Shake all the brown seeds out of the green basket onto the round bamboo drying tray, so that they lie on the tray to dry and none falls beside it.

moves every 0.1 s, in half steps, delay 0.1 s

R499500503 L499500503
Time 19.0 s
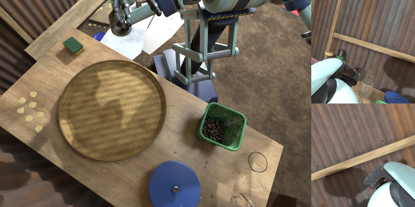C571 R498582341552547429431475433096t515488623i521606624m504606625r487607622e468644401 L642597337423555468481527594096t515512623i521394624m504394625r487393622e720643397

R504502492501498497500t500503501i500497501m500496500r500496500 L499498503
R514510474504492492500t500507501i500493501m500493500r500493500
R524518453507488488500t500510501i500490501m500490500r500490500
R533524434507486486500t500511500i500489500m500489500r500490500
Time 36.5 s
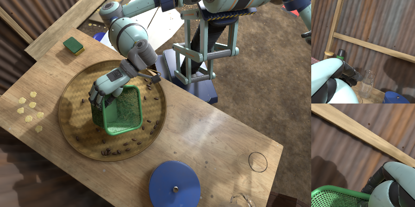C571 R468626289468583455426448456000t516547623i519559625m504559623r488555620e463627393 L642597337423555468481527594096t515512623i521394624m504394625r487393622e720643397

R569502466493480471500
R563504472494480473500e492392484
R561506476494480473500
R568508476495480472500
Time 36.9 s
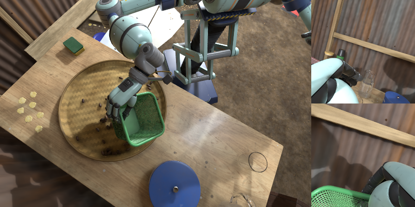C571 R486627278496585447423464447000t516547623i519559625m504559623r488555620e462612388 L642597336423555468481527594096t515512623i521394624m504394625r487393622e720643397

R574508477496480469500
R578512479499478467500
R580516480499478467500
R579516481500478468500
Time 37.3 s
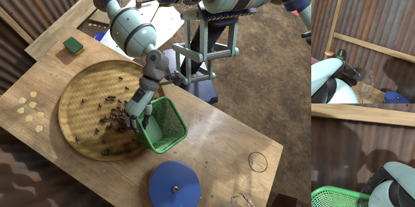C571 R501630272520582447424479438000t515547623i519559625m504559623r488556620e464595386 L642597337423555468480527594096t515512623i521394624m504394625r487393622e720643397

R584516485503478469500
R589516486504478471500
R596512488503478479500
R603506491503476491500
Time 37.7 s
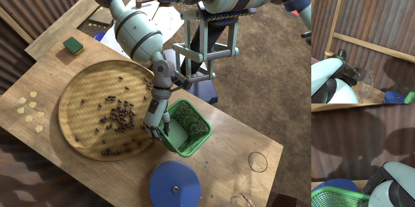C571 R520633268546576453432496427000t515547623i519559625m504559623r488556620e469586379 L642597337423555468481527594096t515512623i521394624m504394625r487393622e720643397

R606506493503474498500
R606506496502472499500
R603510498499468498500
R600514498499464498500
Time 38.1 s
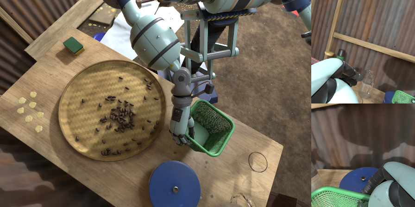C571 R543635265556575464446501416000t515547623i519559625m504559623r488556620e479576368 L642597336423555468480527594096t515512623i521394624m504394625r487393622e720643397

R592528501500466500500
R584542503500470500500
R557554505500480500500
R527560508499490498500
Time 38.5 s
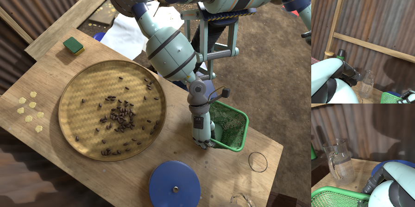C571 R566642265564574480469501405000t515547623i519559625m504559623r488556620e490577356 L643597337423555468480527594096t515512623i521394624m504394625r487393622e720643397

R507554507
R499540506
R498520504
hold
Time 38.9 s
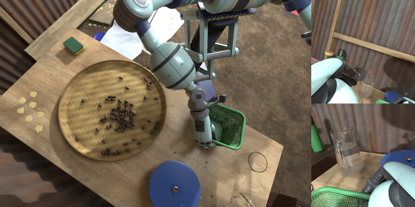C571 R568653266565574481472500404000t515547623i519559625m504559623r488556620e489584353 L642597337423555468481527594096t515512623i521394624m504394625r487393622e720643397

hold
R498500504
Rt499526486i500475488m500499500
Rt498513494i501489496r500498499
R499498503t499500500i499500500m500501500r500501500
R499496503t499500500i499501500
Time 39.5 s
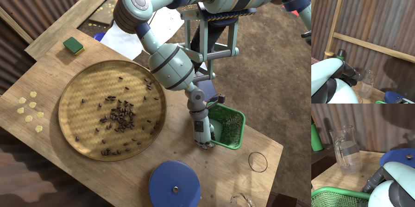C571 R568653266565574481472501404000t517546623i521559625m504559623r488556620e489584353 L642597337423555468481527594096t515512623i521394624m504394625r487393622e720643397

Rt499499500m500501500r500501500
R498496504i500500499m500501500r500501500
R498496504t499499499i500501499m500502500r500502500
R499494503t499493500i500505500m500506501r500506500
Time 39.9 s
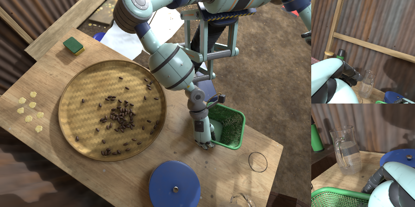C571 R568653266565574481472500404002t516544623i519562625m504561623r487558620e488584354 L642597337423555468481527594096t515512623i521394624m504394625r487393622e720643397

R499494503t499482500i501511500m500511501r500510501
R498486504t499479501i501513500m500514501r500512501
R494474506t500481501i501512500m500514501r500513501
R493456507t500486501i501511501m500513501r500513501
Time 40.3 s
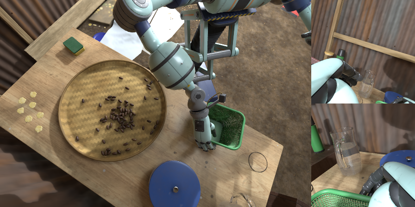C571 R567651266565574481472500404031t515527624i520573625m504573625r487569621e488583354 L642597336423555468481527594096t515512623i521394624m504394625r487393622e720643397

R490442509t500488501i501510501m500512501r500513500e524448500
R488426515502502499500t500488500i500511500m500512500r500512500e524434510
R488414522504502495500t500488500i500511500m500511500r500512500
R488414532508506487500t500488500i500511500m500511500r500511500
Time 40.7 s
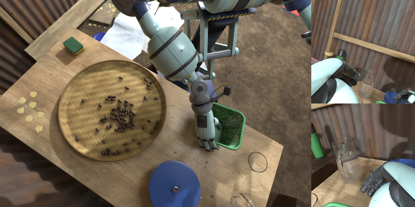C571 R565634268566573481471502404064t515510624i521588625m504590625r487586622e488570361 L642597337423555468481527594096t515512623i521394624m504394625r487393622e720643397

R489418541512510478500i500507500m500507500r500507500
R494432548512510475500i500502500m500503500r500502500
R499446552511506481500i500499500m500499500
R501460548507504488500i500497500m500498500
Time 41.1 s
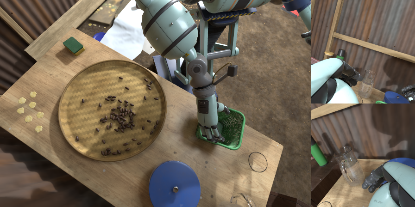C571 R564620276575563482466514407078t515502625i521594626m504596626r487593622e484564370 L642597337423555468481527594096t515512623i521394624m504394625r487393622e720643397

R501470540504502495500m500497500
R502482528m500497500
R501494512500500500500m500497500
hold
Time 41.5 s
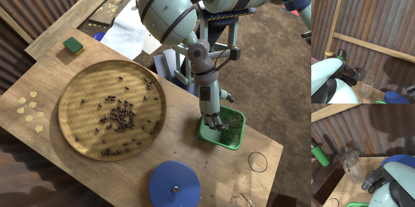C571 R565614283577561482465517408076t515502625i521592626m504593626r487592622e481563376 L642597337423555468481527594096t515512623i521394624m504394625r487393622e720643397

hold
hold
R499498506
hold
hold
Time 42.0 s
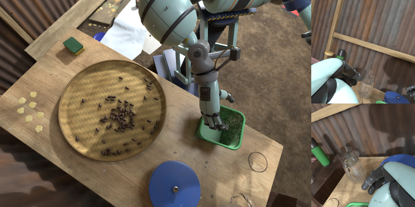C571 R565615283578561482466517408075t515502625i521592626m504592626r487592622e480563376 L642597337423555468481527594096t515512623i521394624m504394625r487393622e720643397

hold
hold
hold
hold
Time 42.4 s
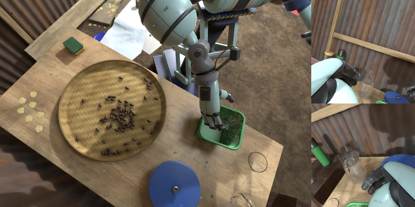C571 R565615283577561482466517408075t515502625i521592626m504592626r487592622e480563376 L642597337423555468481527594096t515512623i521394624m504394625r487393622e720643397

hold
hold
hold
hold
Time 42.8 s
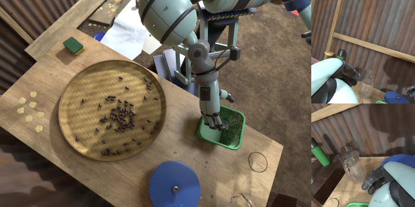C571 R565615283577561482466517408075t515502625i521592626m504592626r487592622e480563376 L642597337423555468481527594096t515512623i521394624m504394625r487393622e720643397

done
